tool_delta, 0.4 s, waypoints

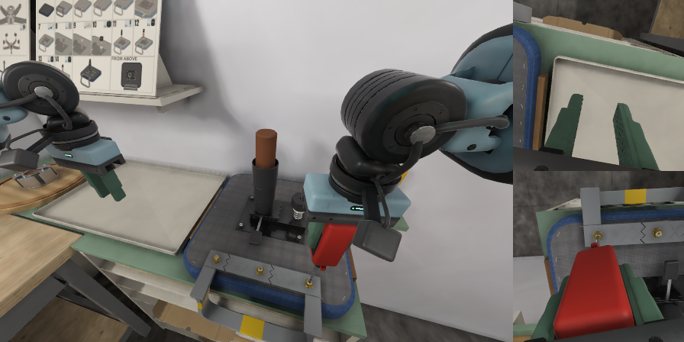R 119 256 166, -2 100 3, -100 -2 7, 42. L -318 253 280, -1 100 -1, -96 0 26, 32. Base. Head 0 35. Camera 487, 0 57 82, 100 0 0

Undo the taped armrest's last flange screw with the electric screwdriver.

R500499507500500500490 L499500500500500500500 B500500500 E500500
